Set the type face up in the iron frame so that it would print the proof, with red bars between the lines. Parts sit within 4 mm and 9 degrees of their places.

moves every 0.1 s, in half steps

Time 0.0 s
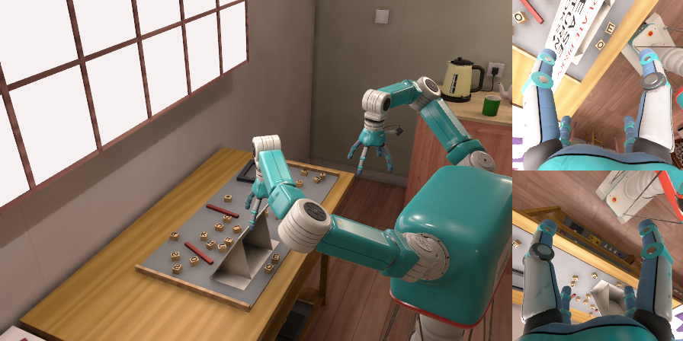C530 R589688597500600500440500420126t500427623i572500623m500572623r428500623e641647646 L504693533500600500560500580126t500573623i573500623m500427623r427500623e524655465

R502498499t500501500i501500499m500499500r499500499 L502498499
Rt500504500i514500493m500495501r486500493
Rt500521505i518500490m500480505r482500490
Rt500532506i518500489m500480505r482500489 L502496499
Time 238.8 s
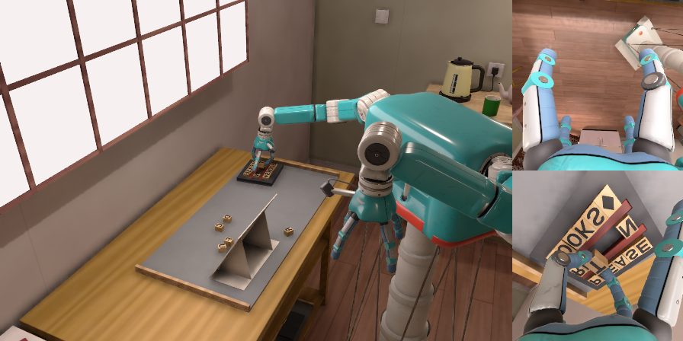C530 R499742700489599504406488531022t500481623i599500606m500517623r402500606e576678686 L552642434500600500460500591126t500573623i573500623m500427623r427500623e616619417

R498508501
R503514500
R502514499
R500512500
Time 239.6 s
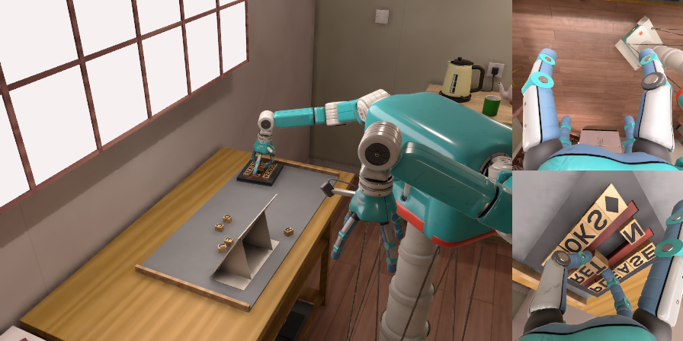C530 R499747700490599503405490530022t500481623i599500606m500517623r402500606e575680685 L553642434500600500459500591126t500573623i573500623m500427623r427500623e616619417

R499502506498500490500
R496502505496500488500
R497502502496500488500
R498500501497500492500
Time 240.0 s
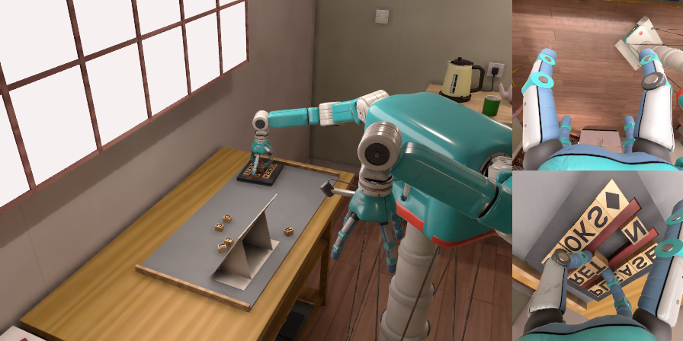C530 R498748701499600500405499531022t500481623i599500606m500517623r402500606e568680683 L552642434500600501460500591126t500573623i573500623m500427623r427500623e616619417

R500498500499500496500
hold
hold
hold
Rt500494500m500509499
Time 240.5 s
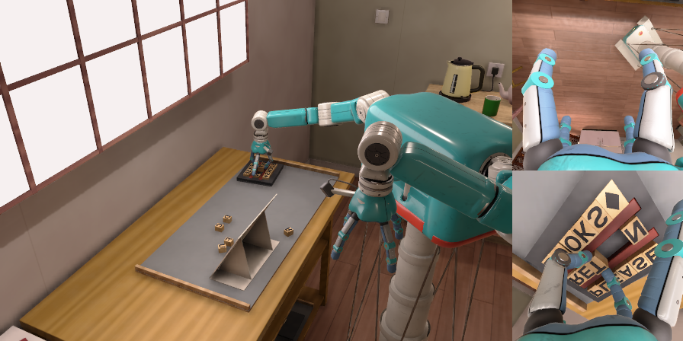C530 R498748701500600500405500531023t500481623i599500606m500517623r402500606e567680683 L552642434500600500459500591126t500573623i573500623m500427623r427500623e616619417

Rt500491500m500508499
Rt500489500m500508499
Rt500498500m500505500
Rt500502501m500501501
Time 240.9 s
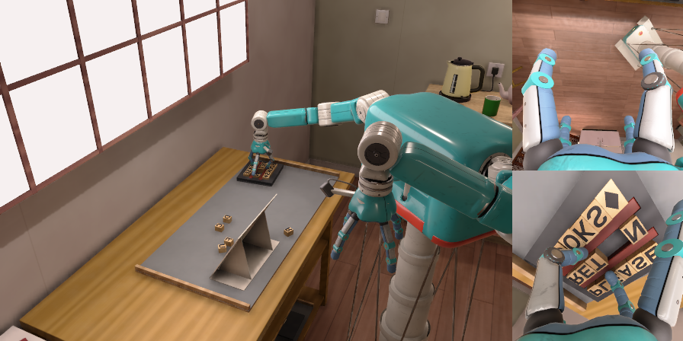C530 R498747701500600500405500531037t500474623i599500606m500525622r402500606e567680683 L552642434500600500459500591126t500573623i573500623m500427623r427500623e616619417

Rt500506501m500499501
Rm500498502
Rt500502500m500498501
Rt500499500m500499500
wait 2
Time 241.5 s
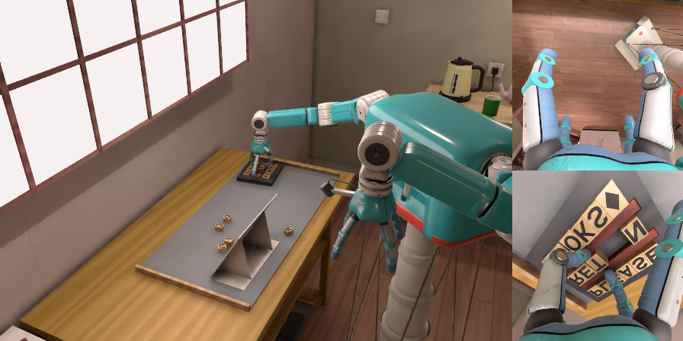C530 R498748701500600500405500531032t500477624i599500606m500523623r402500606e567680683 L552642434500600500460500591126t500573623i573500623m500427623r427500623e616619417

Rt500499500
R501496502
R501488502
R502480499
R502464496
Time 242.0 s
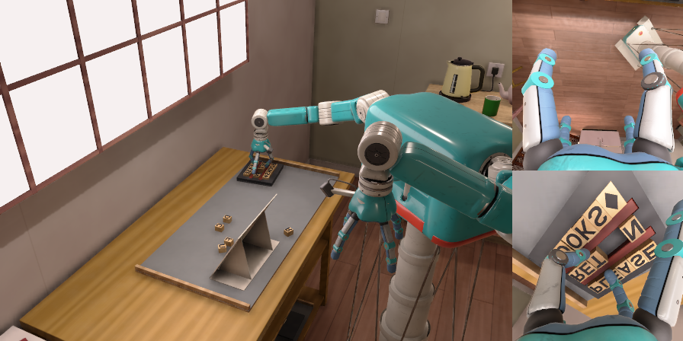C530 R498745701500600501405500531033t500477624i599500606m500523623r402500606e568679683 L552642434500600500460500591126t500573623i573500623m500427623r427500623e616619417

R503452490498498501500
R510462461500490500500
R518480431500482500500
R524496402500474500500
